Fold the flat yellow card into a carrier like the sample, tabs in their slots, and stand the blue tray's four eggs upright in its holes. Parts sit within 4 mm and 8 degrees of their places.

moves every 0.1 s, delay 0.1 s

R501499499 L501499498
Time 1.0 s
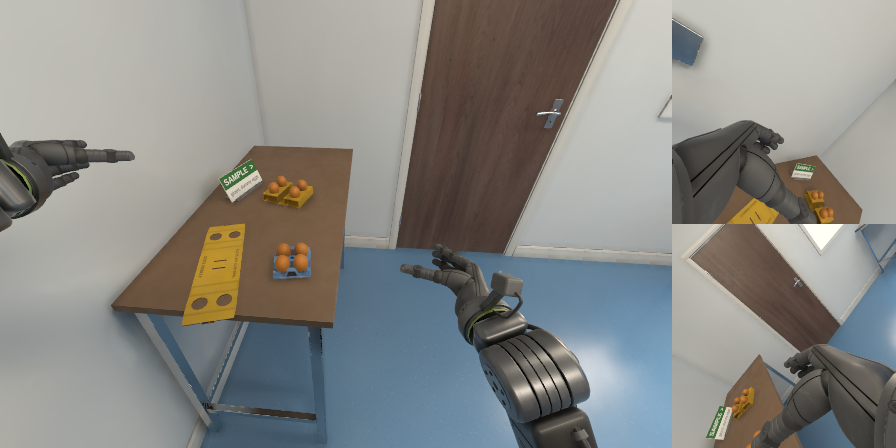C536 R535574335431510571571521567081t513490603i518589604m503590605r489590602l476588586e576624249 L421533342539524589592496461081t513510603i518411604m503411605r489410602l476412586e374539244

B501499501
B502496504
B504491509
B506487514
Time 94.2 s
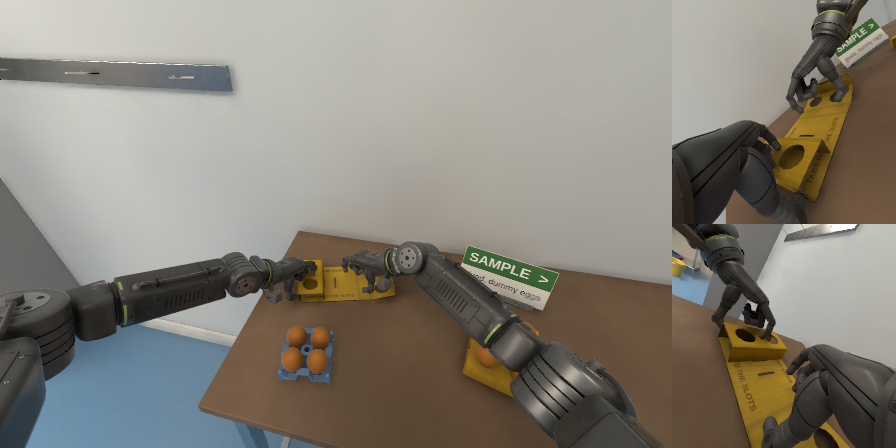C535 R511631378472596506436476573038t513504596i513575597m505537563r492533555l482533551e572591293 L480632375531594515446530421039t513495596i513425596m505463562r492466555l482467550e407573300

R518478499491518490500e517480505
R523478499491520490500e517480505
R534484500492521490500e520482502
R546491501494522490500
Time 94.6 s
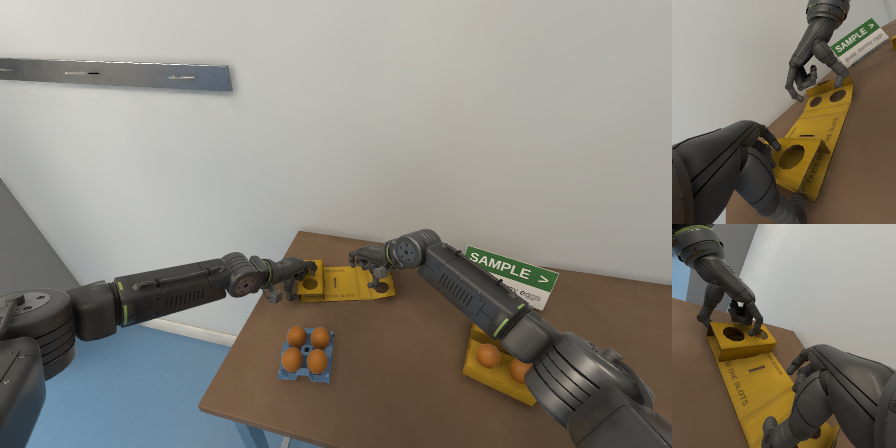C535 R516625377481598502447488584038t513504596i513575597m505537563r492533555l482533551e577586294 L480633375531594515446530421039t513496596i513425596m505463562r492466555l482467550e407573300

R555496501496523489500
R558499501498522490500
R553500501498519491500
R544501502499515492500
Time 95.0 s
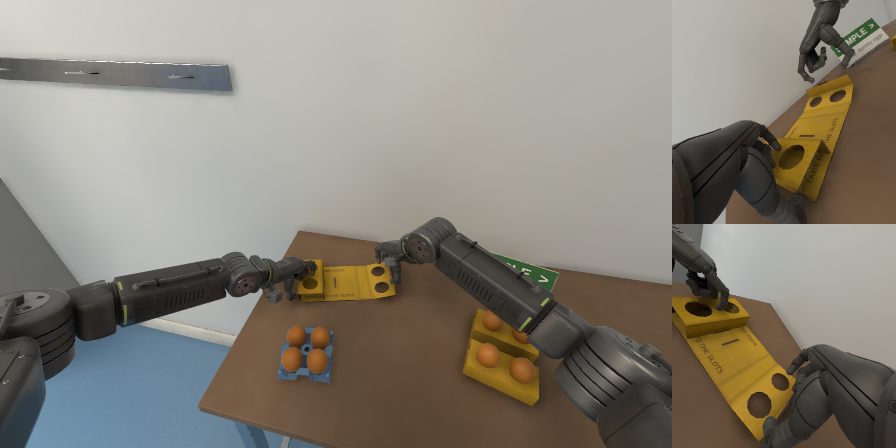C535 R530622377491600500466497594038t513504596i513575597m505537563r492533555l482533551e585583293 L480632375531594515446530421039t513496596i512426597m505463562r492466555l482467550e407573300

R528501502499510495500
hold
hold
hold
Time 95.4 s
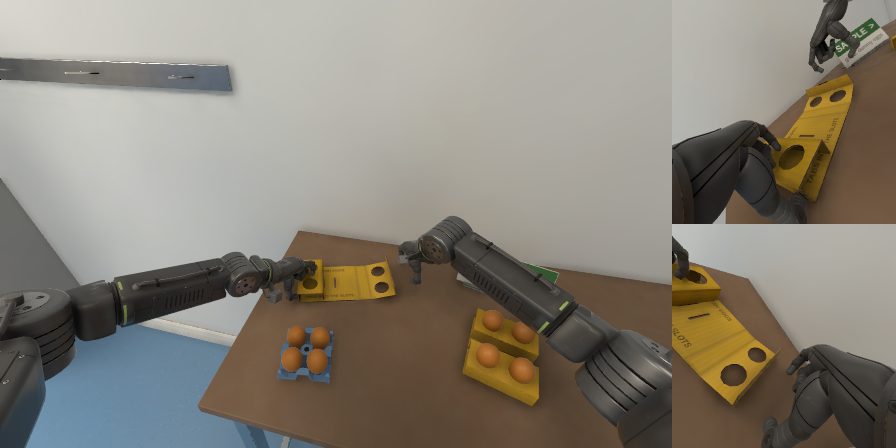C535 R544622378499600500482500598038t513504596i513575597m505537563r492533555l482533551e588582291 L480632375531594515446530421039t513496596i512426597m505463562r492466555l482467550e407573300

hold
hold
hold
R500501500
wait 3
R499512501501496502500
R498523501503492504500
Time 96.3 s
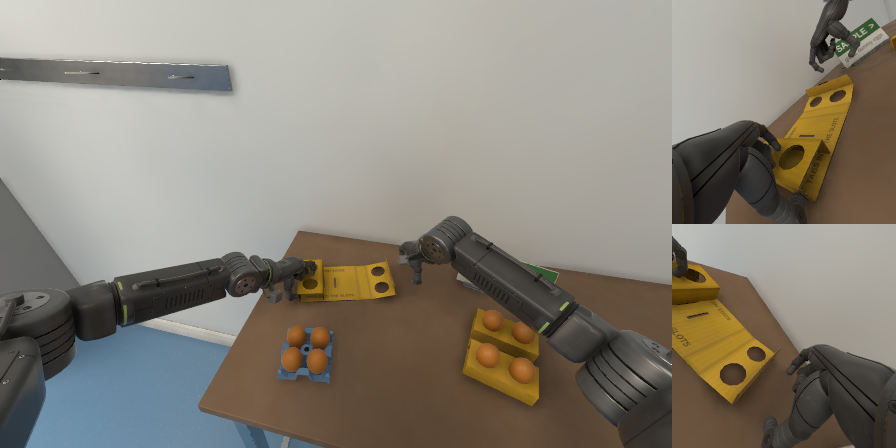C535 R544622378499600500483500598038t513504596i513575597m505537563r492533555l482533551e588582291 L480632375531594515446530421039t513496596i512426597m505463562r492466555l482467550e407573300

R497532501504489505500
R497532501504489505500 Lt502499499
R494524500503492504500
R492515500
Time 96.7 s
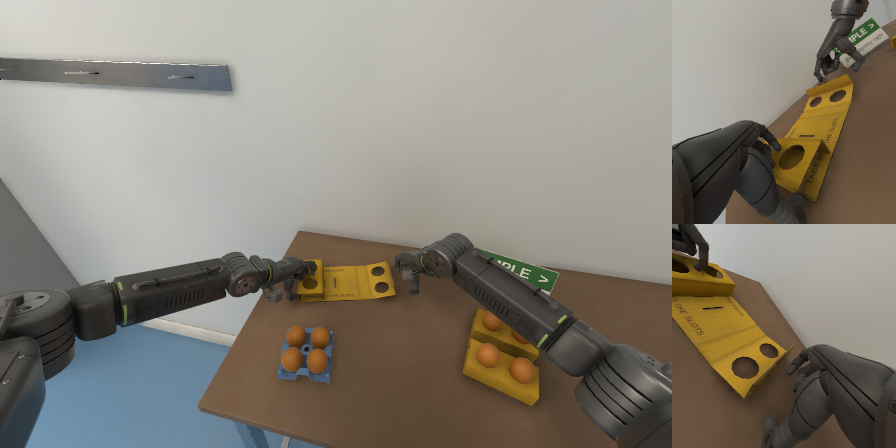C535 R542632378494600503472495596038t513504596i513575597m505537563r492533555l482533551e588586289 L480632375531594515446530421039t513496596i512426597m505463562r492466555l482467550e407573300

R491508500
R493505500
R494504500 Lt502500500
R495503500500499500500
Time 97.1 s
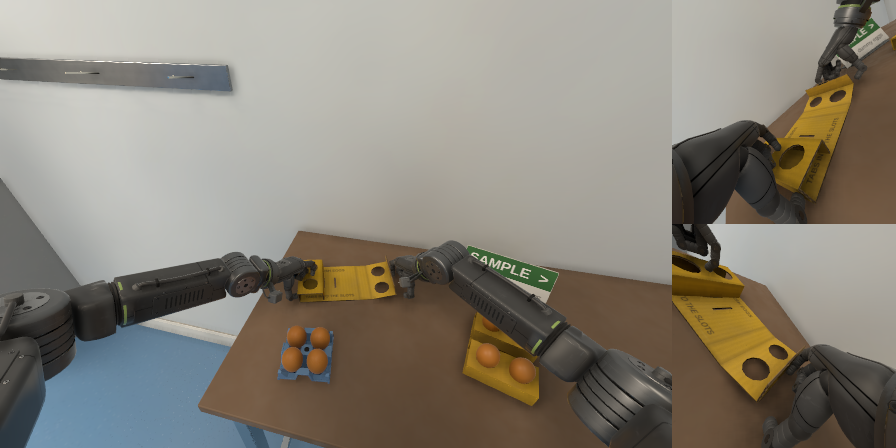C535 R540634378493600504469494595038t513504596i512574597m505537563r492533555l482533551e587588289 L480632375531594515446530422039t513496595i513425597m505463562r492466555l482467550e407573300

R495500501501496502500
R496496501502492505500i501500500 Lt502499501
R496492502505486508500i502500500
R496489502507481510500
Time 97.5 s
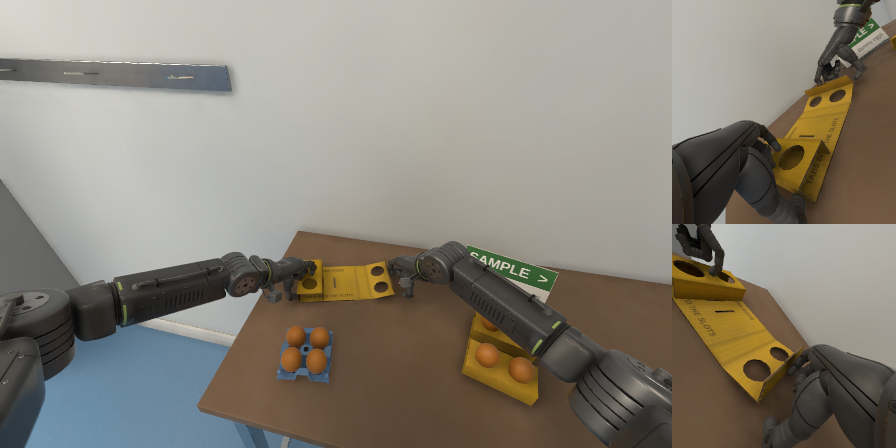C535 R539634378490599506466491593038t512504596i511574597m505537563r492533555l482533551e587588289 L480632375531594515446530421039t513496596i512426597m505463562r492466555l482467550e406573300

R493486502508478511500
R490483503508477511500 Li502507502
R486482503506478510500i502501501
R481481503506479509500i503501501
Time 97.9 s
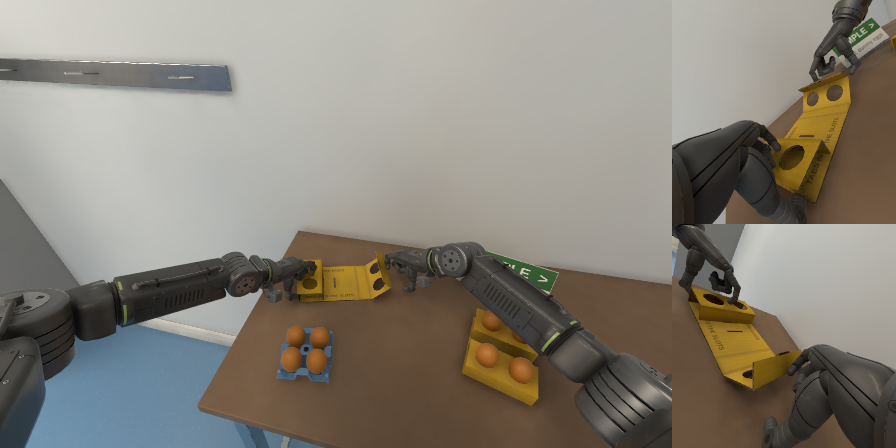C535 R537629379476597510447479582038t512505596i512574596m505537563r492533555l482533551e588588288 L480632375531594515446530421039t513496596i512426596m505463562r492466555l482467550e406573300

R476481502506484508500 Li501507503
R473484501506489506500i502501500e490498506
R474494500505494505500
R477505500504497504500
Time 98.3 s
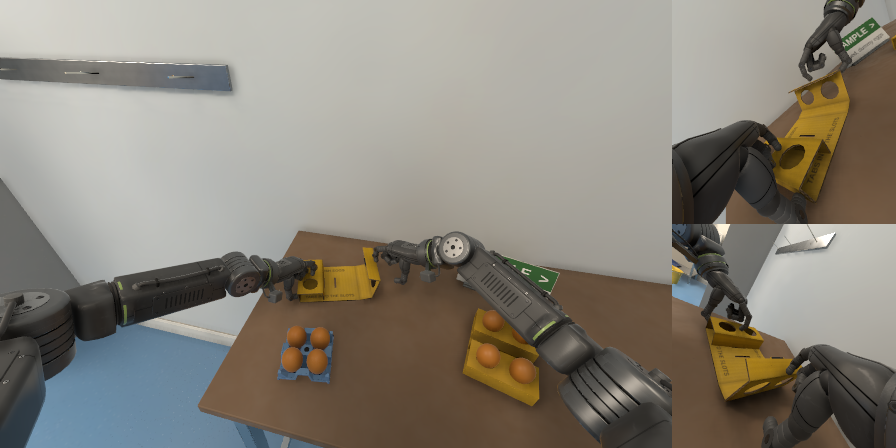C535 R530623379467594511437470571038t512504596i514574597m505537563r492533555l482533551e585588290 L480632375531594515446530421039t513496596i513426596m505463562r492466555l482467550e407573300

R482517500504498505500i499500500
R485524501505498506500i498500500
R487527501507497507500 Lt501499499
R488526501507496507500t501500500
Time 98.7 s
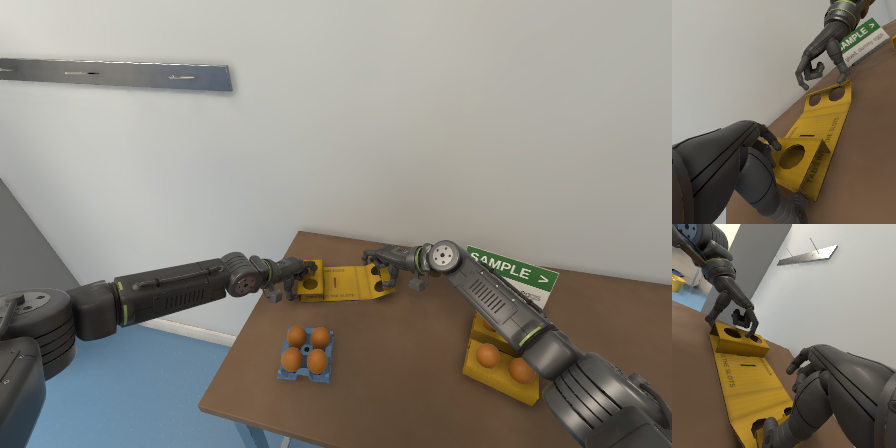C535 R523627379461591515436462567039t512504596i513575597m505537563r492533555l482533551e581591290 L480632375531594515446530421039t513496596i513425597m505463562r492466555l482467550e407573300

R486519501506496506500 Li500507502
R485512501505497504500 Lt501499500
R486505500500500500500
R489500499496503496500
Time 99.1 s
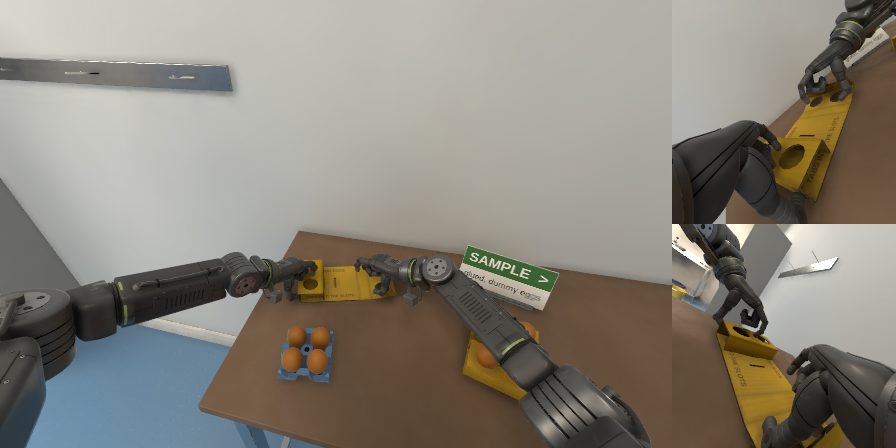C535 R518633379455587519436453561038t513505596i512575597m505537563r492533555l482533551e575597289 L480633375531594515446530421038t513495596i513425596m505463562r492466555l482467550e407573300

R492496499492505492500
R494494499491506491500 Li500508503
R494495499491504492500
R493496499493503494500
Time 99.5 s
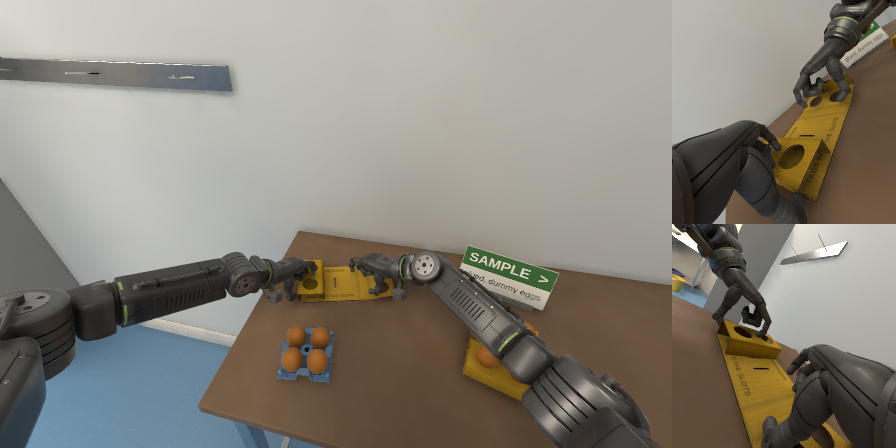C535 R515632379463592514436464568038t513505596i512575597m505537563r492533555l482533551e576594290 L480633375531594515446530421038t513495596i513425596m505463562r492466555l482467550e407573300

R492497500494502495500
R491498500495502495500
R491498500495501496500
R493500500496501497500
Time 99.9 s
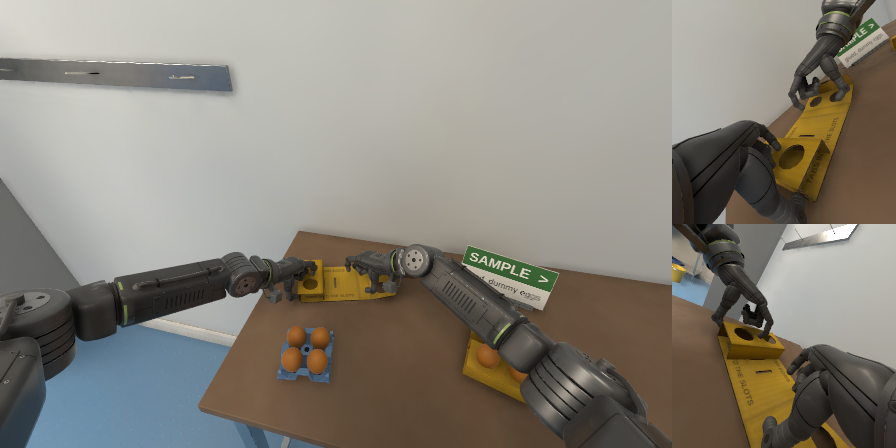C535 R513631378469595509436473571038t513505596i512575597m505537563r492533555l482533551e575591293 L480632375531594515446530421038t513495596i513425596m505463562r492466555l482467550e407573300

R495501500497501498500 Lt502500500
hold
hold
hold
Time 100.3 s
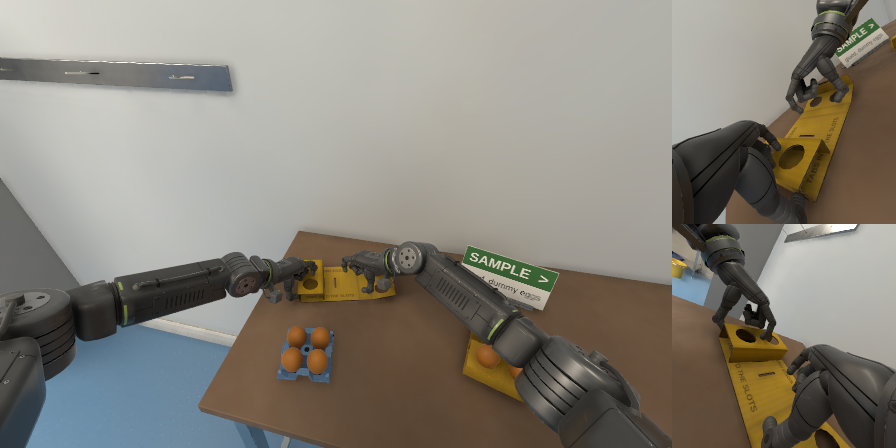C535 R511631378471596506436476573038t513505596i512575597m505537563r492533555l482533551e573589294 L480632375531594515446530421039t513495596i513425596m505463562r492466555l482467550e407573300

R501500501
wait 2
R506493500497506497500
R512485499493513493500
R518479499491518490500e518477505
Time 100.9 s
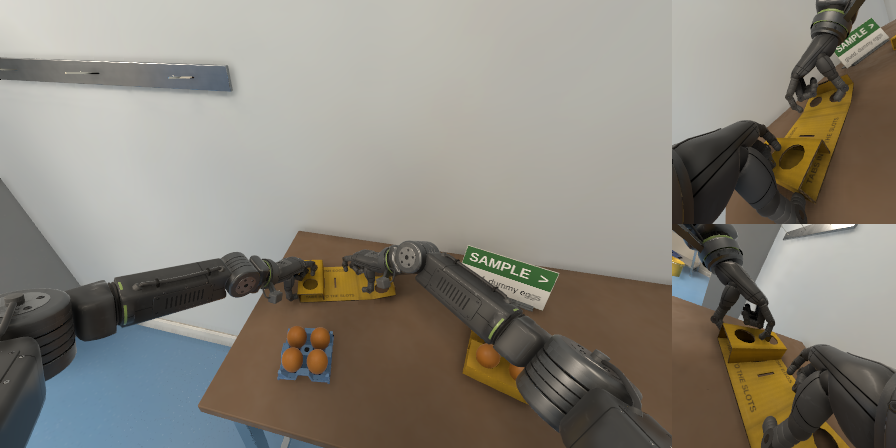C535 R512630378473596505438478575038t513505596i512575597m505537563r492533555l482533551e574589294 L480632375531594515446530421039t513496596i513426596m505463562r492466555l482467550e407573300

R523478499490520489500 Li500508503
R535484499492521489500
R546490500494522490500
R555496501497523490500
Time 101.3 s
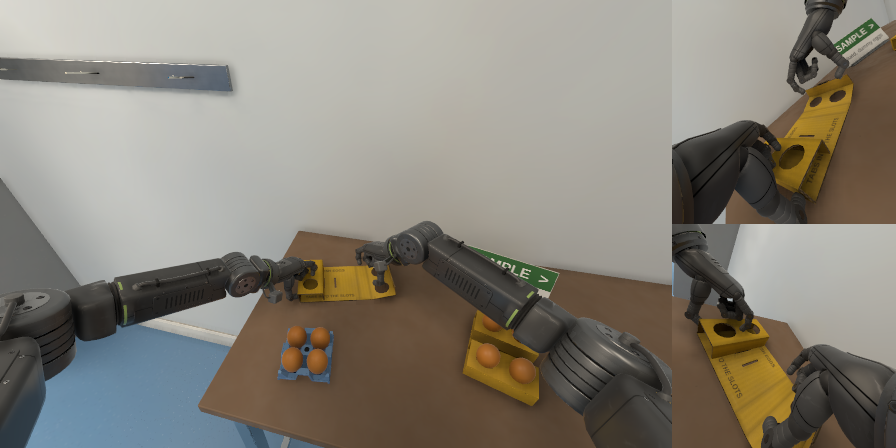C535 R521623377486599500454493589038t513505596i512575597m505537563r492533555l482533551e580582296 L480632375531594515446530422039t513496596i513425597m505463562r492466555l482467550e407573300

R558499502498522490500
R553501502498519491500
R544501501498516492500
R528501501499510495500
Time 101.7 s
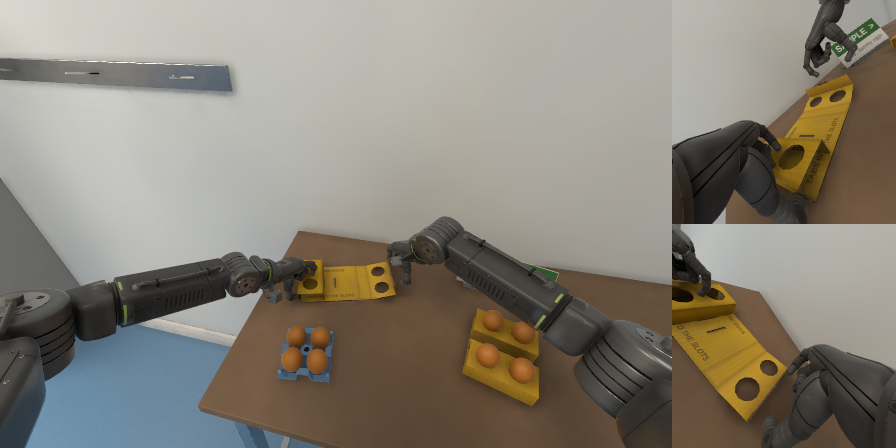C535 R539622377496600500476499597038t513505596i512575597m505537563r492533555l482533551e587579293 L480632375531594515446530422039t513496596i512426597m505463562r492466555l482467550e407573300

hold
R505501501
hold
hold
R499511501500499500500
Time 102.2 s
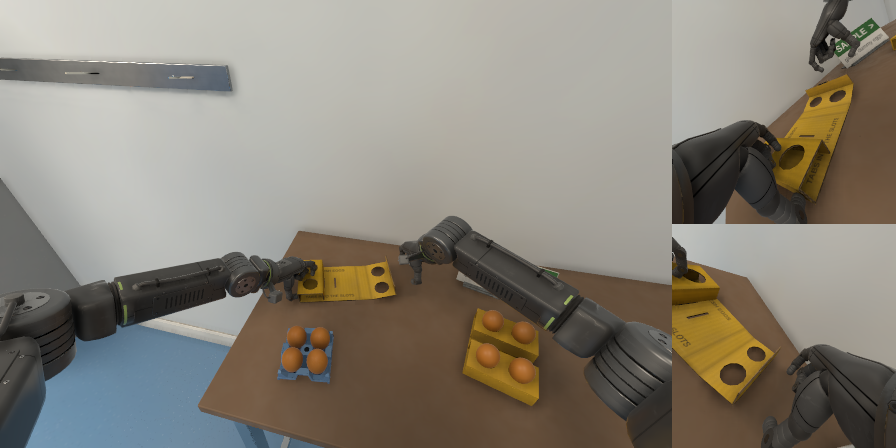C535 R544622377499600500483500599038t513505596i512575597m505537563r492533555l482533551e590579292 L480632375531594515446530422039t513496596i512426597m505463562r492466555l482467550e407573300

R498521501501498500500e497506499
R497529500e496509499 Lt501500500
R497529500501498499500
R495524500
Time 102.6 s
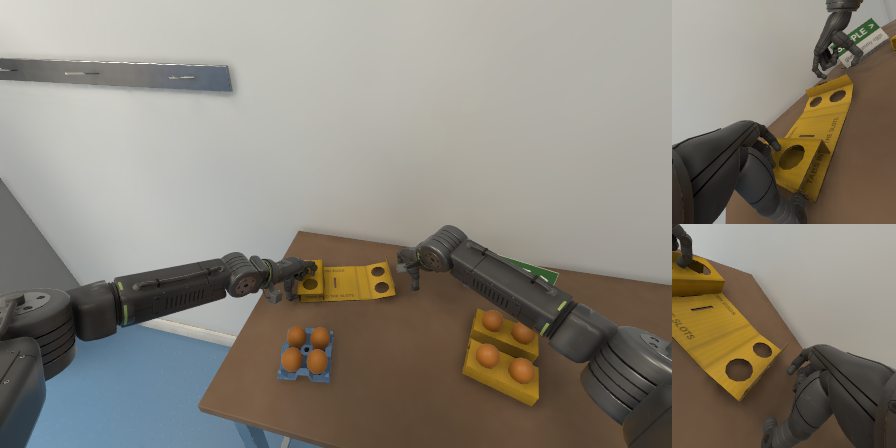C535 R543629377500600501481499598038t513505596i512575597m505537563r492533555l482533551e589580292 L480632375531594515446530422039t513496596i512426597m505463562r492466555l482467550e407573300

R494519500
R493512501
R493507501 Lt501499500i501508502
R494504501
